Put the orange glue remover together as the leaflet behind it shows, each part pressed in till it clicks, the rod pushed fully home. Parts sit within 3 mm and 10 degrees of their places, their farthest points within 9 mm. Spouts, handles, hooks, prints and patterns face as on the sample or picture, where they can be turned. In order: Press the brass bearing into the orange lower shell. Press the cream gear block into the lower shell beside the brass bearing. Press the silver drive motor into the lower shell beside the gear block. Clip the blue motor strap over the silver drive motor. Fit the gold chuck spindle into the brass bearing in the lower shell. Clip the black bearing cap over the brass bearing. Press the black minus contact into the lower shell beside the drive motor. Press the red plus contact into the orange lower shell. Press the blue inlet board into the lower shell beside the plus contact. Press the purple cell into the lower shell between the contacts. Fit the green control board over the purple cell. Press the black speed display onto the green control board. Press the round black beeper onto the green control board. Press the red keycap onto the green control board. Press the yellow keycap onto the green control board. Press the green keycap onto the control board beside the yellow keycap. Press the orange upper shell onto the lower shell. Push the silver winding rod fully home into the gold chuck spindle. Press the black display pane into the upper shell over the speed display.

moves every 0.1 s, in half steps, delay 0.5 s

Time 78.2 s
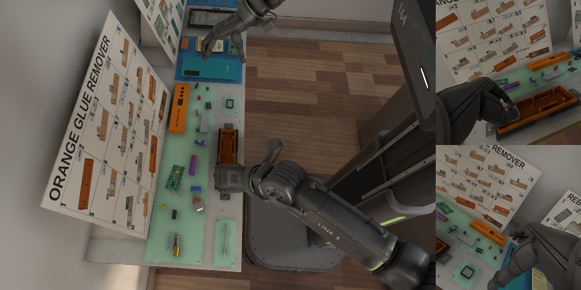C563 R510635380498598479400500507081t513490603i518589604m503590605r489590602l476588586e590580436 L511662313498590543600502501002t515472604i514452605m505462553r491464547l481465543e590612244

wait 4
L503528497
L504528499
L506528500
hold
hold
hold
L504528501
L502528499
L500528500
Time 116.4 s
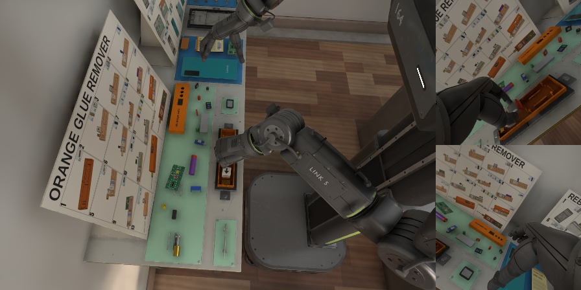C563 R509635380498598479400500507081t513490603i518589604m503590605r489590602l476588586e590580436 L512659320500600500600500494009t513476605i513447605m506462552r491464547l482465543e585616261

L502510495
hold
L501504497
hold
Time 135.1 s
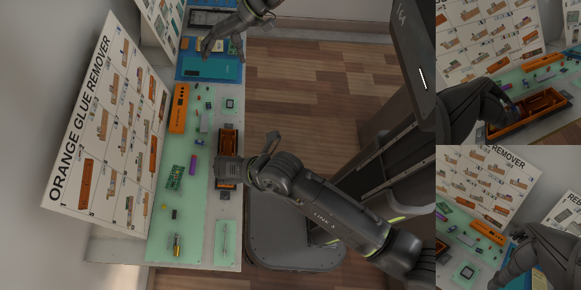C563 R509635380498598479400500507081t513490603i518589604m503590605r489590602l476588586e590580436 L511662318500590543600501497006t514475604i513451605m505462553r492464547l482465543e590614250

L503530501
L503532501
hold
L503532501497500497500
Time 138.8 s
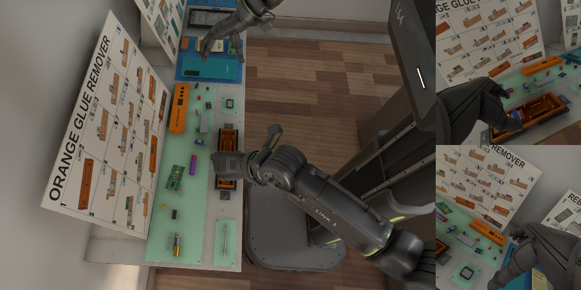C563 R509635380498598479400500507081t513490603i518589604m503590605r489590602l476588586e590580436 L511657319501591542600500497040t512495606i512423607m506463562r492466555l482468550e590614249

L499500492t500488497i500511497
L490502476496500499500t500486490i500512492
L480504456492498501500t500487487i500509488
L467506429485498501500t500489490i500509489
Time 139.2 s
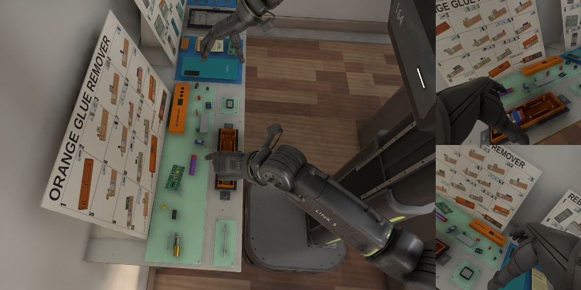C563 R509635380498598479400500507081t513490603i518589604m503590605r489590602l476588586e590580436 L511657319501591542600500497060t513510603i513412604m506463562r492466555l482468550e590614249

L454508406479498501500t500489495i500510494
L445512390475498500500t501490498i501511497
L441512379473498501500t501489499i501509499
L437512376473496501500
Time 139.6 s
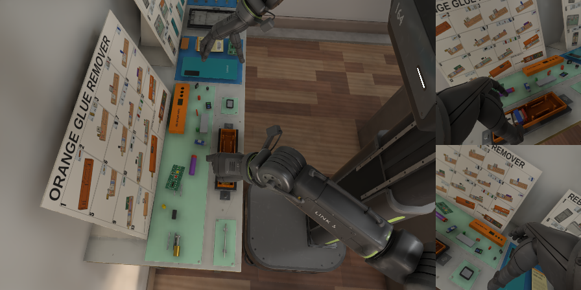C563 R509635380498598479400500507081t513490603i518589604m503590605r489590602l476588586e590580436 L510657317502591541600500497039t513496598i513426600m506463562r492466555l482468550e590614248

L437512374473496501500i501505500e454478440
L437512376473496501500t499505500i500502499
L439512375473496501500t500503499i501505498m500500499r500500498l500499498
L440512377473496501500t500501500i500502500m500500501r499500500l500499500
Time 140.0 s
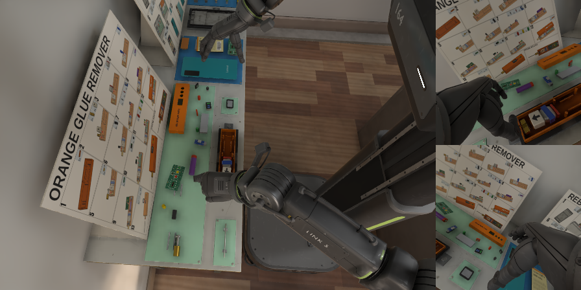C563 R509635380498598479400500507081t513490603i518589604m503590605r489590602l476588586e590580436 L503659303501595531600500498020t514483591i514438592m506463562r492466555l482468550e586612242

L441512381475496500500t501497500i500501501
L449510397477498500500t500499500r500500501l500500501
L460508416481498500500t500498499i500503499m500500499r500500499l500500499
L472504444t500499500i500499500m499500500r501500500l500501500
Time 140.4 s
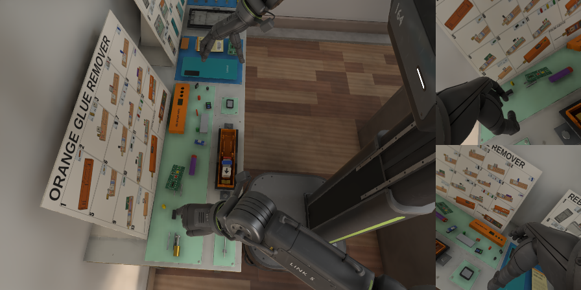C563 R509635380498598479400500507081t513490603i518589604m503590605r489590602l476588586e590580436 L493661283500598517600500500013t514479590i514443591m506463562r492466555l482468550e579609233

L486502467t500499500i500501500
Lt500499501i500499501r500500501
L498500494498500501500
Li500499500
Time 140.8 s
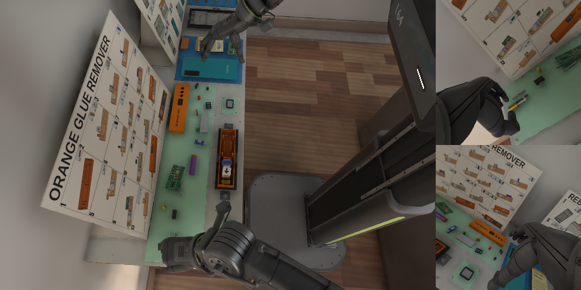C563 R509635380498598479400500507081t513490603i518589604m503590605r489590602l476588586e590580436 L484663265500600504600500501012t514478590i515445592m506463563r491466555l482467550e573606227

hold
hold
hold
hold
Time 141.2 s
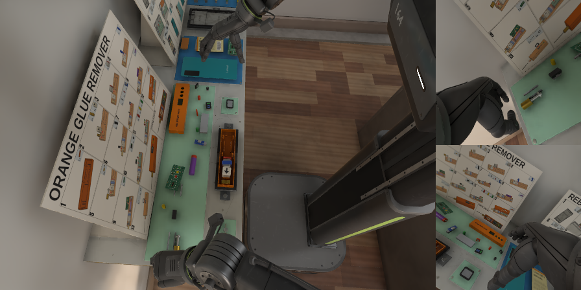C563 R509635380498598479400500507081t513490603i518589604m503590605r489590602l476588586e590580436 L482664260500600501600500502010t514477590i515445592m505463562r492466555l482468550e570605225

hold
L504498501
hold
hold
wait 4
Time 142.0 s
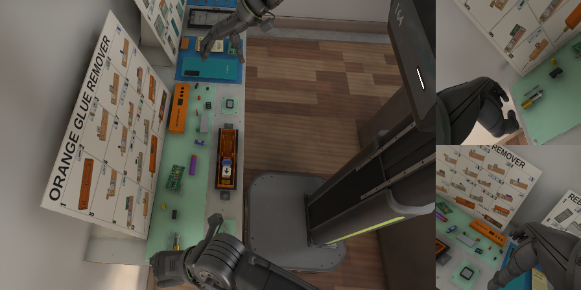C563 R509635380498598479400500507081t513490603i518589604m503590605r489590602l476588586e590580436 L482664260500600500600500502010t514476591i515444592m505463562r492466556l482468550e570605225

L501500502
hold
L502500506500502500500
L501500510
L502502512500504500500
L501502515500504500500
L501504515500504500500
L502504516500504500500
L501506515500504500500
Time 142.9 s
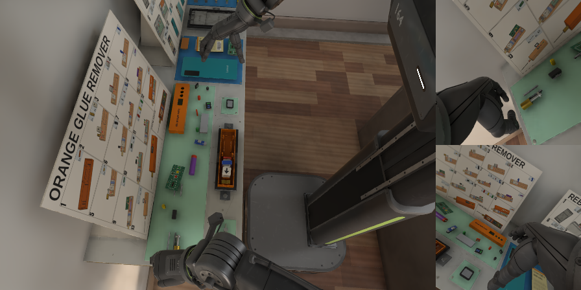C563 R509635380498598479400500507081t513490603i518589604m503590605r489590602l476588586e590580436 L482664260500600500600500502010t514476591i515444592m505463562r492466556l482468550e570605225

L503506514500504500500
L502508512500504500500
L502508512500504500500
L502508512500504500500
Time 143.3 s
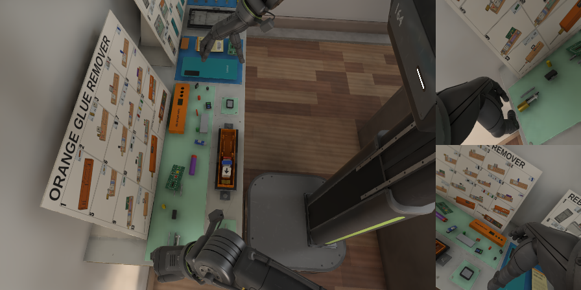C563 R509635380498598479400500507081t513490603i518589604m503590605r489590602l476588586e590580436 L482664262500600500600500500010t514476591i515444592m505463562r492466556l482468550e570605226

L501508510500504500500
L501510508
L501512504
L501514502
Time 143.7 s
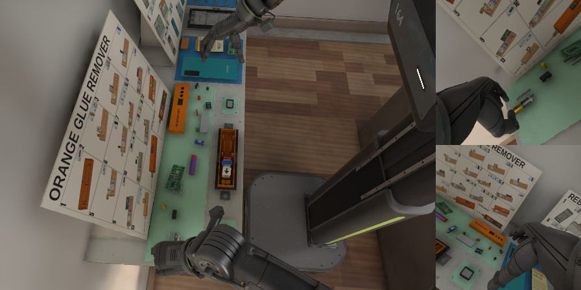C563 R509635380498598479400500507081t513490603i518589604m503590605r489590602l476588586e590580436 L482665265500600500600500498010t514476591i515444592m505463562r492466556l482468550e569606227

L503516501
L502516499
L502516499
L502512499
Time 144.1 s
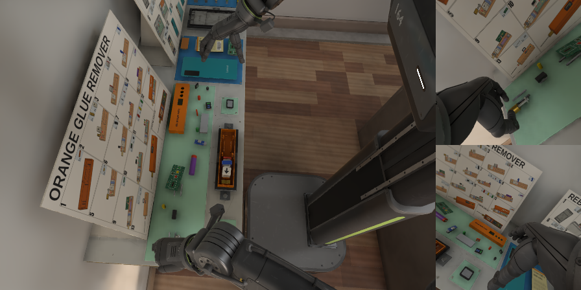C563 R509635380498598479400500507081t513490603i518589604m503590605r489590602l476588586e590580436 L482667266500600500600500496010t514476591i515444592m505463562r492466556l482468550e569606228

hold
hold
L502502499
hold
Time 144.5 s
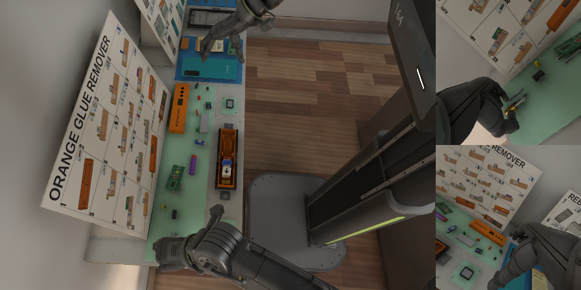C563 R509635380498598479400500507081t513490603i518589604m503590605r489590602l476588586e590580436 L481669267500600500600500495010t514476591i515444592m505463562r492466556l482468550e568607229

L502500499
hold
hold
Lt500496500i500504500
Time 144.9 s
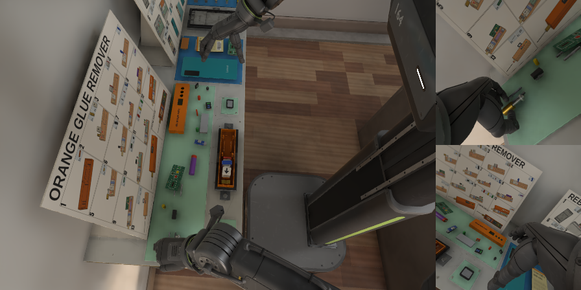C563 R509635380498598479400500507081t513490603i518589604m503590605r489590602l476588586e590580436 L481671267500600500600500495010t514476591i515444592m505463562r492466556l482468550e568607230

Lt500495500i500505500
Li500505500
Li500505500
Lt500503500i500505500
Lt500502499i500502499
Lt501498498i501504497m501500498r500500498l500499499
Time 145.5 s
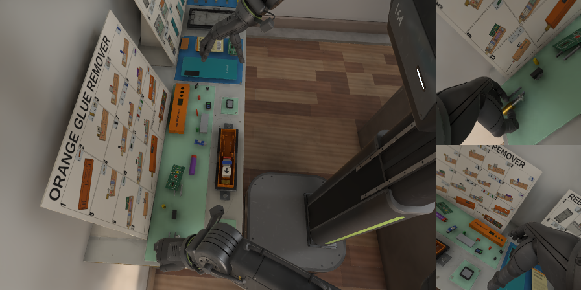C563 R509635380498598479400500507081t513490603i518589604m503590605r489590602l476588586e590580436 L481671267500600500600500495007t514475591i515446592m505463562r492466556l482468550e568607230

Lm501500497l501500498
Lt501496498i501504498r500500497
Lt500496499i500504499m500500497l501500498
Lt500495498i501505498r500500498l500500498
